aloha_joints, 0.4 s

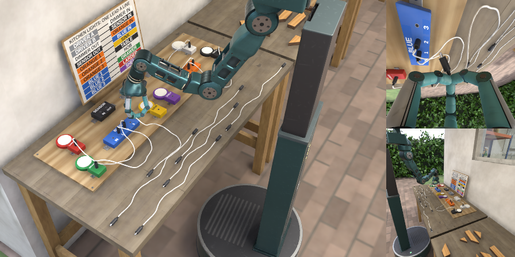R joints -19 21 97 -1 -94 -130, 474 206 135, -20 43 -88, -87 34 37, 0, tips 0 -6 136, 6 4 138, -6 4 137. Torso joints 793. Base. Camera -243 1250 1346, 29 -64 -71, -91 -42 1
[-0.331, 0.363, 1.701, -0.023, -1.635, -2.269, 0.00, 0.000, -0.006, 0.136, 0.006, 0.004, 0.138, -0.006, 0.004, 0.137, 0.793, 0.000, 0.000, 0.000]

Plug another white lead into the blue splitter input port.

[-0.397, 0.600, 1.171, 0.115, -1.351, -2.315, 0.20, 0.000, 0.017, 0.113, -0.023, -0.013, 0.098, 0.023, -0.013, 0.099, 0.793, 0.000, 0.000, 0.000]
